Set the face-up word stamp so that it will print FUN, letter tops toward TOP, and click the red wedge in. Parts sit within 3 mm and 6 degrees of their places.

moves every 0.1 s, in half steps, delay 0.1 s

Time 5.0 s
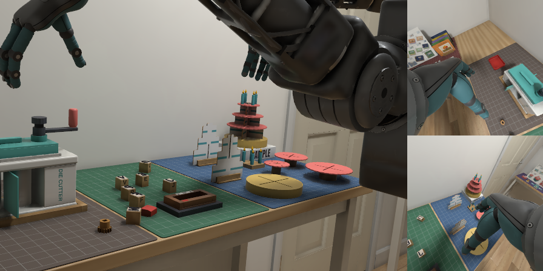C511 R533516550474597501529507595096t515488623i521606624m504606625r487607622e625465550 L440514441501595532573477564096t515512623i521394624m504394625r487393622e491470356

hold
B500499503
B500497511
B500494521
B500491533
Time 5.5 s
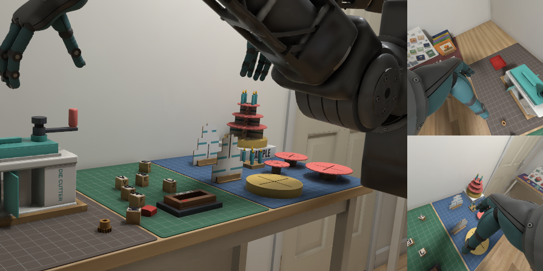C511 R531516550474597500527507596096t515488623i521606624m504606625r487607622e624465551 L441514438500595532572477566096t515512623i521394624m504394625r487393622e492470355

B500488543
B499485553
B498482561
B497480568
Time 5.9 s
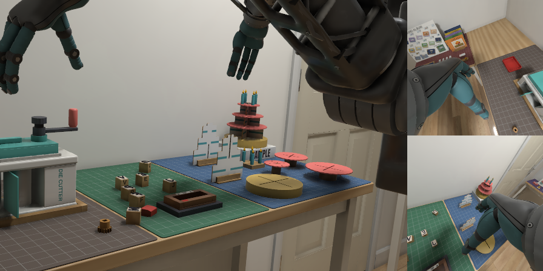C511 R519516541474597496512507599096t515488623i521606624m504606625r487607622e610465557 L447514417495595532561477576096t515512623i521394624m504394625r487393622e511470343

B496478574
B495477578
B493476581
B492476582
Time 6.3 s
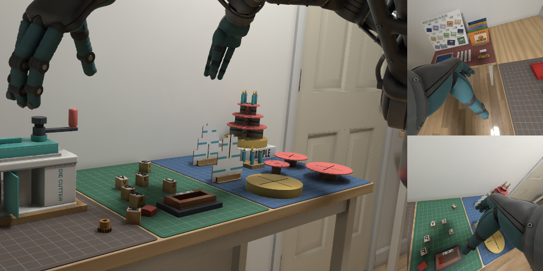C511 R505516526476597491489507599096t515488623i521606624m504606625r487607622e590465562 L463514389488595530542477588096t515512623i521394624m504394625r487393622e542470331

B490477583
B489479581
B489480577
B488482572
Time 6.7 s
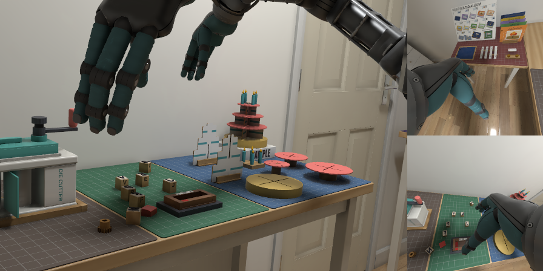C511 R497516505479597485466507594096t515488623i521606624m504606625r487607622e571465560 L488514362481595527521477595096t515512623i521394624m504394625r487393622e579471324

B488484567
B489487559
B490489550
B492492541
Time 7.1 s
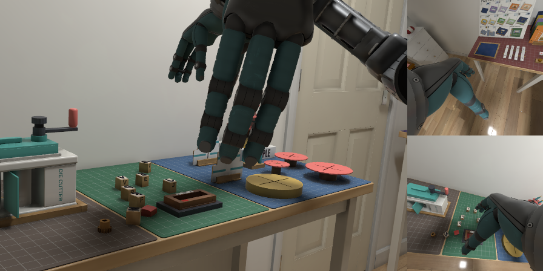C511 R495516488482597482451507587096t515488623i521606624m504606625r487607622e559465555 L512514346477595523504477597096t515512623i521394624m504394625r487393622e608471324

B494494531
B496497520
hold
hold
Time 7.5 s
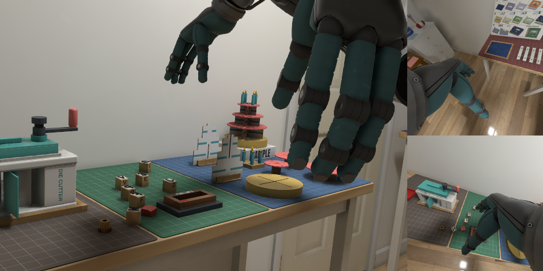C511 R495516481483597481445507583096t515488623i521606624m504606625r487607622e554465552 L521514340476595521497477597096t515512623i521394624m504394625r487393622e618470325

hold
hold
hold
hold
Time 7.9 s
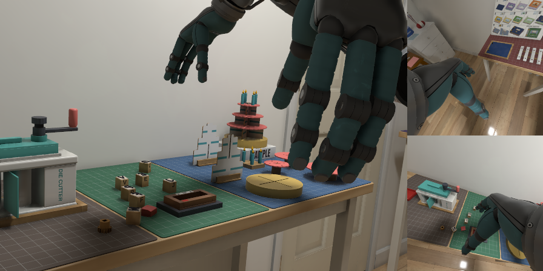C511 R495516481483597480445507583096t515488623i521606624m504606625r487607622e555465552 L521514340476595521497477597096t515512623i521394624m504394625r487393622e618470325

Ri499500500m500495500r500499500
Ri497500500m500471496r500482501
Ri495500500m501446477r501452490
Ri495500500m502446460r502437461
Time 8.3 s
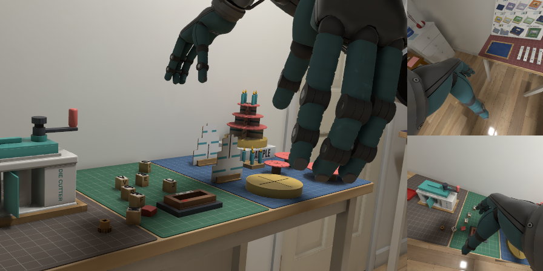C511 R495516481483597480445507583088t515488623i518606624m504577621r488587622e555465552 L521514340476595521497477597096t515512623i521394624m504394625r487393622e618470325

Rm502467454r502454449
Rm501488470r502480460
Rm500499488r501497479
Rm500499496r500500492
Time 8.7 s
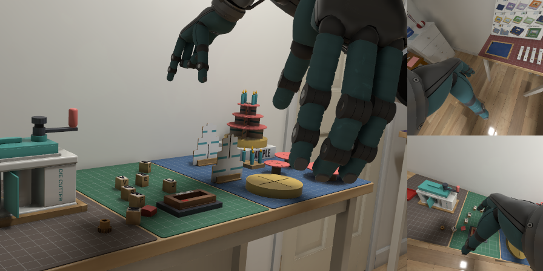C511 R495516481483597480445507583072t515488623i515605624m506544576r490540572e555465552 L521514340476595521497477597096t515512623i521394624m504394625r487393622e618470325

Rr500500495
Rt500501501i500498501
R497510499499494503500t500512502i500483502
R489528502498486504500
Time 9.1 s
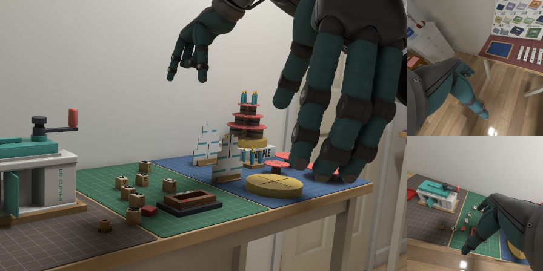C511 R495516481482596480444507582068t515490624i515601625m506543574r490540567e555466553 L521514340476595521497477597096t515512623i521394624m504394625r487393622e618470325

R480554506497474507500t500514501
R470578509495462510500i500491499
R466592510493454511500i500492500
R461598510491450513500t500503498i500496500
